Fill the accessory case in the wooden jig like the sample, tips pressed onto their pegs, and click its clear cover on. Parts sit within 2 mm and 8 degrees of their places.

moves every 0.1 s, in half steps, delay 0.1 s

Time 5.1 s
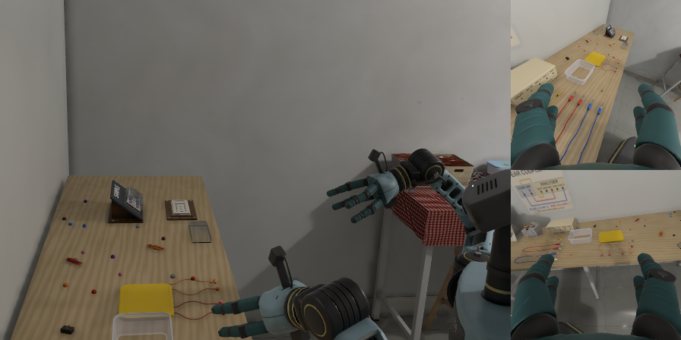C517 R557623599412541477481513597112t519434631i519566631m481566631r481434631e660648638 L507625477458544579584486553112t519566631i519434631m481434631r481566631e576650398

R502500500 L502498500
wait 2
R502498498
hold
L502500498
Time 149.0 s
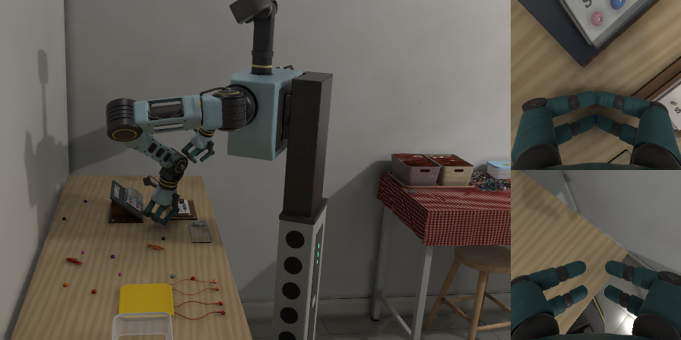C517 R449670839468591528566500575021t519481609i519518609m481518609r481482609e533587845 L432688722477596514552500585000t519507608i519493608m481491609r481509609e418592657

L505490503512504519500e502512498
L504494501510504512500m500502499r500498499
hold
hold
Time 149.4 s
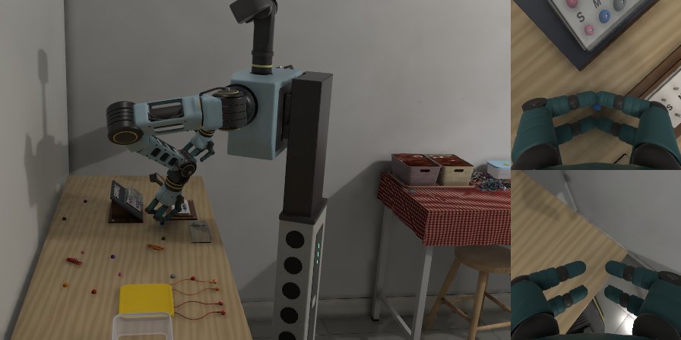C517 R449670839468591528566500575021t519481609i519518609m481518609r481482609e533587845 L433686723466591522554500584000t519507608i519493608m481493608r481507608e418594656

hold
hold
L498502500496484491500
L494504501492468480500
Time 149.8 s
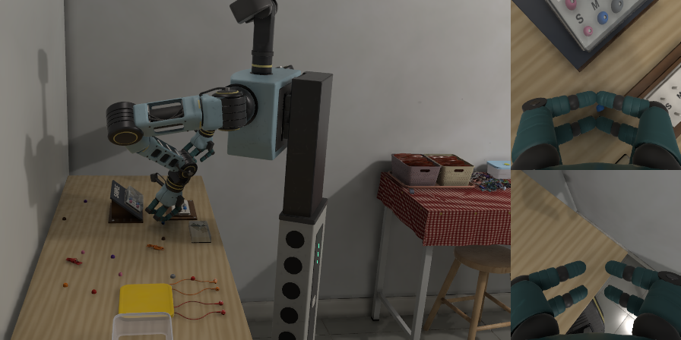C517 R449670839468591528566500575021t519481609i519518609m481518609r481482609e533587845 L433686723465591523555500584000t519507608i519493608m481493608r481507608e418594656

L489506502487450466500
L489506504486444460500
L491506504486446460500
L493504503489454467500
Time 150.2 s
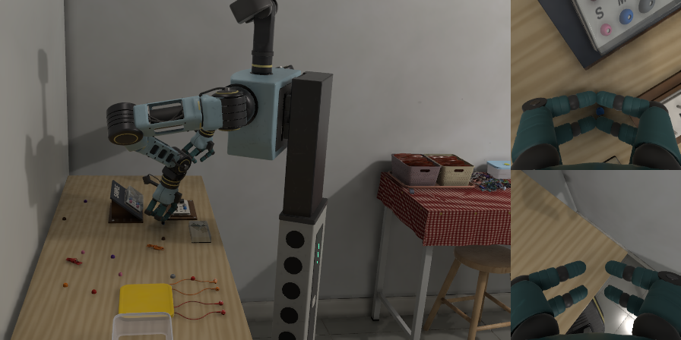C517 R449670839468591528566500575021t519481609i519518609m481518609r481482609e533587845 L431688723475596511534498594000t519507608i519493608m481493608r481507608e418595657

L498502500491466476500
L498502498495480487500
L500504498497490493500
L500508498
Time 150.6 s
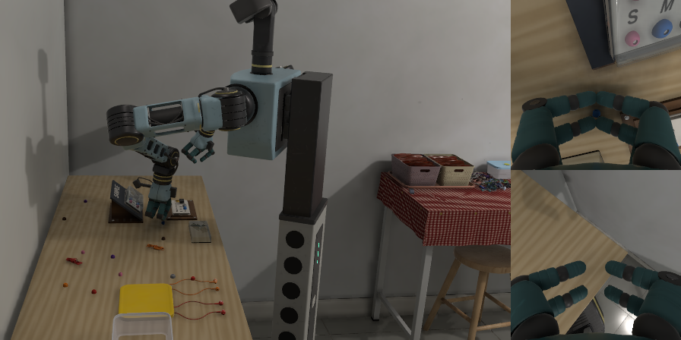C517 R449670839468591528566500575021t519481609i519518609m481518609r481482609e533587845 L430688723490600501512500599000t519507608i519493608m481493608r481507608e418596658

L500510498
L500508498
L503504497
L507502497
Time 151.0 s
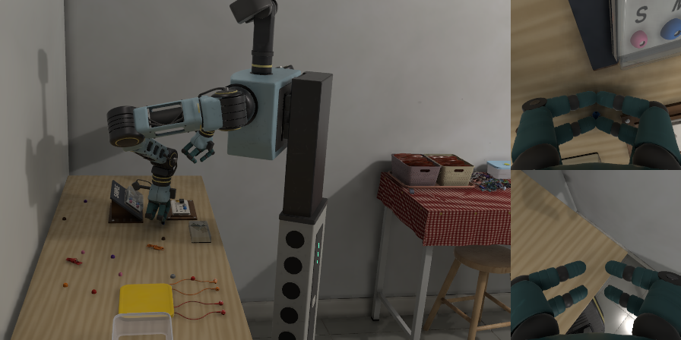C517 R449670839468591528566500575021t519481609i519518609m481518609r481482609e533587845 L430690723491600500511500599000t519507608i519493608m481493608r481507608e419597659

L509500496
L509500496
L509500496
L509500498
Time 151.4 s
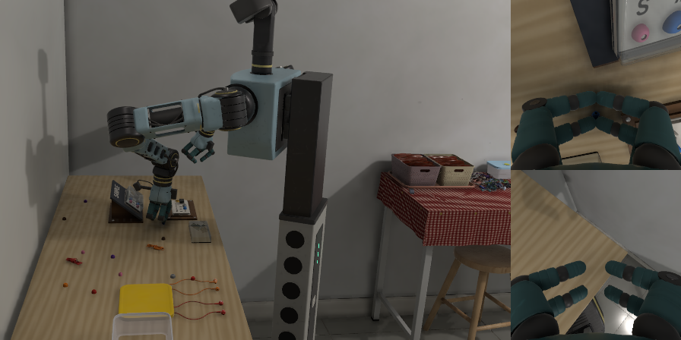C517 R449670839468591528566500575021t519481609i519518609m481518609r481482609e533587845 L431690723491600501511500599000t519507608i519493608m481493608r481507608e419597659

L509502498
L511502498
L511504496
L511504496
